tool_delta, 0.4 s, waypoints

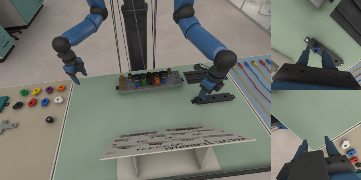R -358 572 529, 0 100 0, -39 0 -92, 60. L 311 595 399, 0 100 0, 84 0 55, 42. Base. Camera 659, -6 80 60, 100 7 0

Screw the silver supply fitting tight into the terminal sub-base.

R500500500500500500500 L501500520
